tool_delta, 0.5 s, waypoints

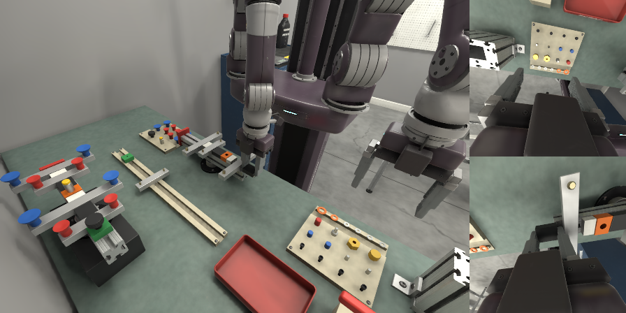R 63 417 491, 1 100 1, -76 0 65, 39. L 287 283 267, 0 100 -1, -75 1 66, 94. Base. Camera 501, 2 61 79, 100 -3 0

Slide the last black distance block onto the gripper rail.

R498512499500500500490 L501500500
